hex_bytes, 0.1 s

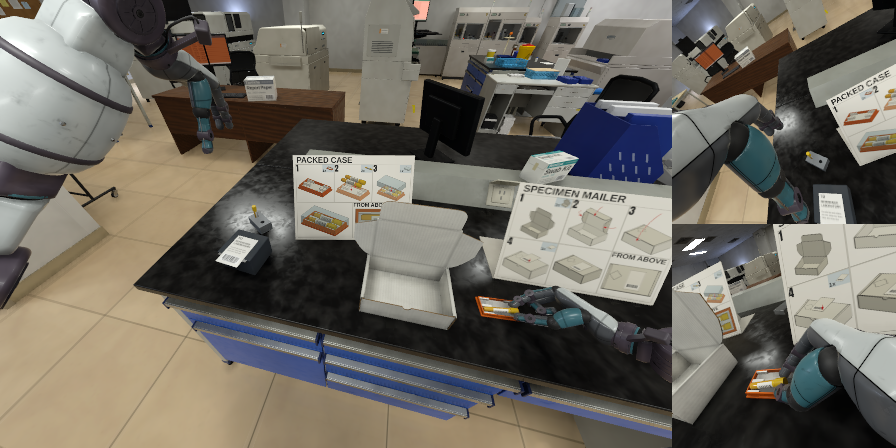R 496 593 307, -78 60 17, 20 -2 98, 2, tips 21 43 153, 24 75 155, 9 56 79. L -278 203 543, 0 100 0, 9 0 -100, 119, tips 22 14 152, 30 -130 154, 6 -130 154. Base. Camera 623, 0 67 74, 100 0 0

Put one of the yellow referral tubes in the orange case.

800800800800800800F95800800800800800800800800800800800800800800800000800800800800800800800800800800800800
